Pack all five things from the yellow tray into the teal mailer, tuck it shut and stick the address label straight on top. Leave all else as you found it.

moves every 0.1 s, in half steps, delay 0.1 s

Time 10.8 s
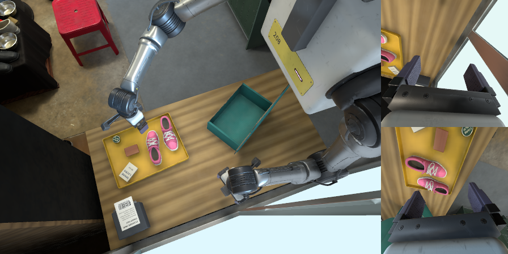C570 R443729341500600497426502567094e479666414 L534726277495600501556504417094e613705292

hold
B500495500
B500482500
B501467500
B501457500
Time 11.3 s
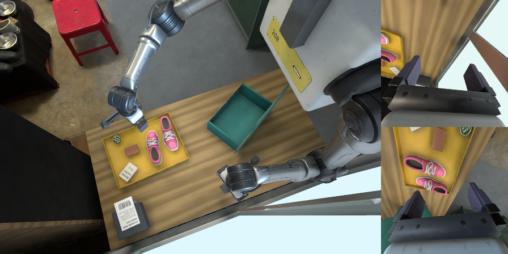C570 R440729347500600497426502567094e477666420 L532726283495600501556504417094e611705298

B500457501
B500468501
B500486500
hold
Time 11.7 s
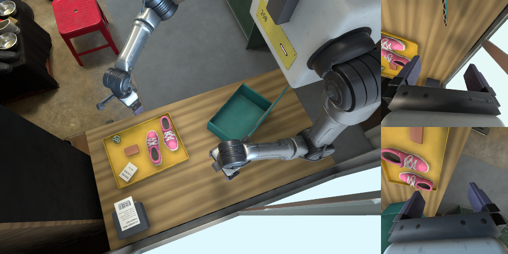C570 R435729362500600498426501567094e472666432 L527726298495600501556504417094e607705311

hold
hold
hold
hold
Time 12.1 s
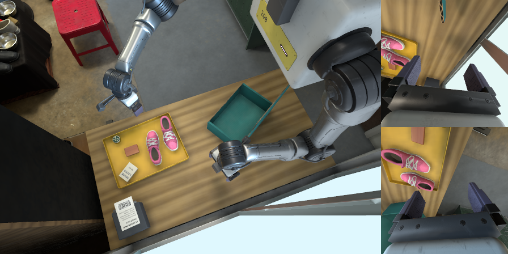C570 R436729360500600497426502567094e472666433 L528726296495600501556504417094e606705311

hold
hold
hold
hold
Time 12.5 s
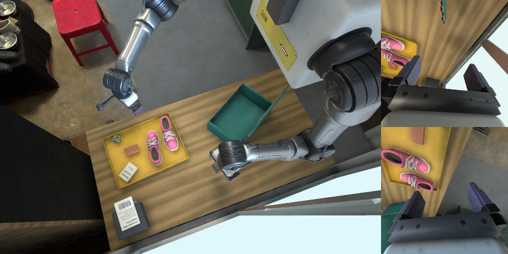C570 R436729360500600497426502567094e472666433 L528726296495600501556504417094e606705311

L494498498499498502500
L484494495495496506500
L469490491491492511500
L456486488490488515500e479502491
L444480484488486521500e474504485
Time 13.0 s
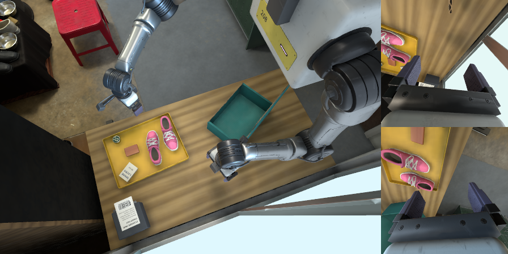C570 R436729360500600497426502567094e472666433 L523725295489599496559503420094e603705310

L432472480485484526500e467504484
L420462478484480530500e460504484
L410450478483478538500e454502481
L400436475481478546500e450500479
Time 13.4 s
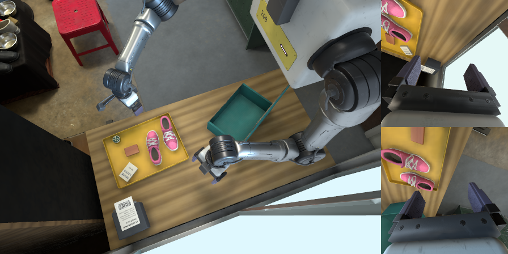C570 R436729360500600497426502567094e472666433 L510719291473595485567507426094e597706307

L393420477482478552500e444498477
L388404481483478558500e438496475
L386384487484480566500e433494473
L388366494486484573500e428490472
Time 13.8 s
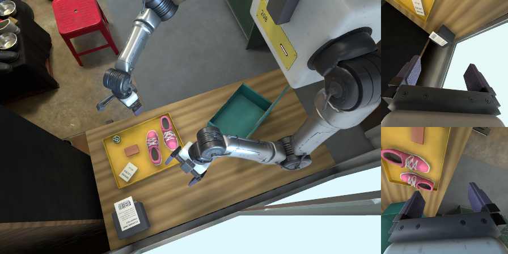C570 R436729360500600497426502567094e472666433 L483699286441572464573529438094e581705301

L391348503485492577500e425484469
L397336518482502578500e422478470
L408334537479512572500e423474472
L418338556473522567500e423472475
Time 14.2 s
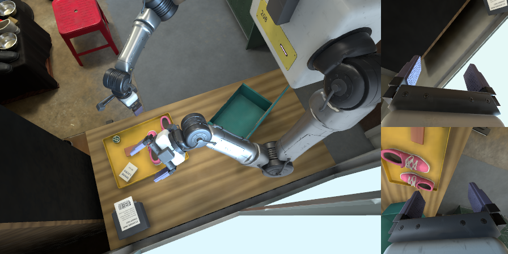C570 R436729360500600497426502567094e472666433 L463670287416532456554555436094e568702296

L428342573463530560500e424468476
L438350589454534556500e425464479
L450358603447534552500e426460481
L464368614442534548500e425456482
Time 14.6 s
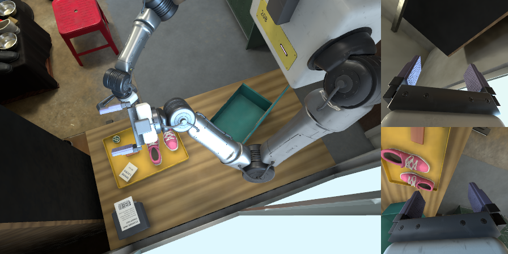C570 R436729360500600497426502567094e472666433 L446632305406475477508548413094e547693291

L478376625437534548500e427452483
L492388633435534551500e430446483
L506404639432536551500e431440484
L519422642431536550500
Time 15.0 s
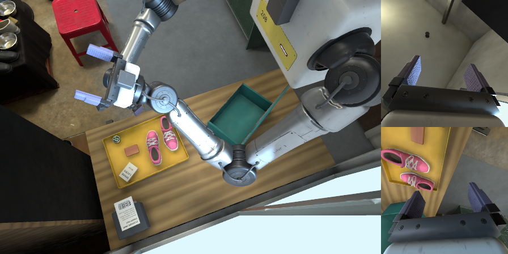C570 R436729360500600497426502567094e472666433 L442606333422441520475500403094e531681288

L529442642431534550500
L535464637429532549500
L538486626427532547500
L539508612426532546500
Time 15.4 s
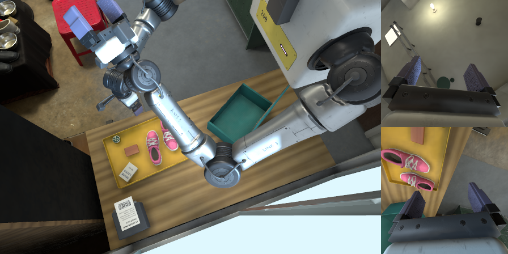C570 R436729360500600497426502567094e472666433 L448595363455441568464442426094e518666286

L540526598424532545500
L536540581424532542500
L529552561425530538500e459416494
L522560540426528536500e466420499
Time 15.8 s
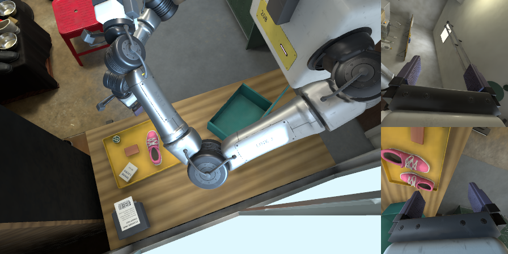C570 R436729360500600497426502567094e472666433 L456600381486474595476408471094e510653284

L517562521427526532500e471420498
L510560500429524529500e474420500
L502558481430522524500e479422501
L497552468433520521500e482418501
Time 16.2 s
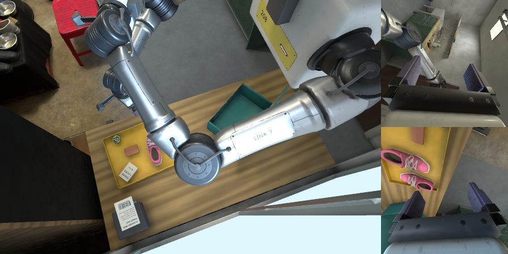C570 R436729360500600497426502567094e472666433 L459614386505526596500404526094e503636284

L492544455434518517500e487420500
L487534445435516515500e489430507
L487522439439514513500
L488512435444510510500
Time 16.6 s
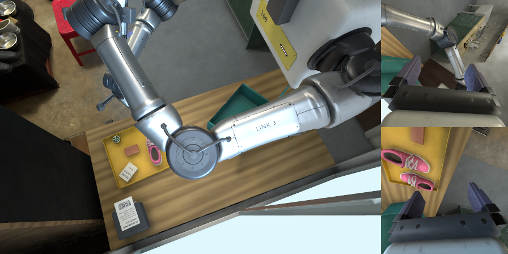C570 R436729360500600497426502567094e472666433 L458623377510570571518429568094e500620284

L487502432448508508500
L489496433451506505500e499448507
L490490439455504503500e500456510
L492484443460502502500e501458508
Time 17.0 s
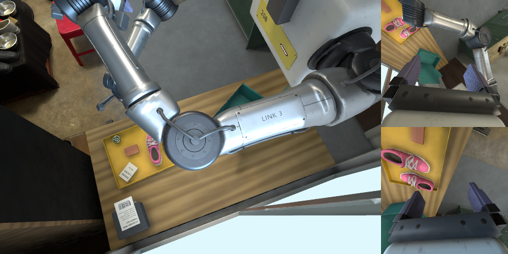C570 R436729360500600497426502567094e472666433 L455624360509594533527466590094e500604285

L493480447466502501500e503458505
L496482454470500499500e503466505
L498482460474500500500e502476504
L499484469480500500500e502478504
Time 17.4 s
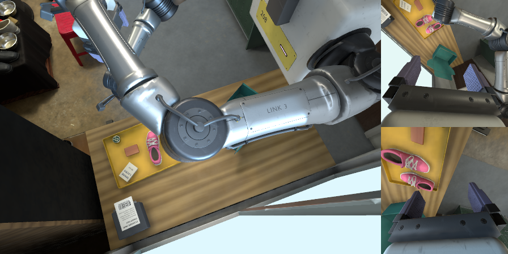C570 R436729360500600497426502567094e472666433 L453621350509599511528487595094e501598286

L498486476484500500500e502480504
L500490484488500499500
L499494492493500499500
L500498497
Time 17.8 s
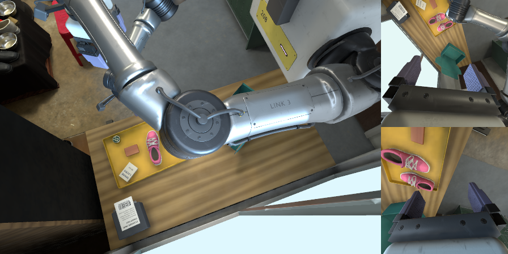C570 R436729360500600497426502567094e472666433 L453618345509600499528499596094e501594286

hold
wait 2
B500499502
B501496508
B501492516
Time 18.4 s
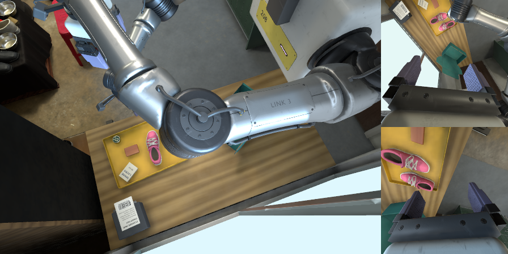C570 R436729360500600497426502567094e471666432 L453617344509600497528500596094e502594286

B500487526
B499483534
B499479542
B499474550
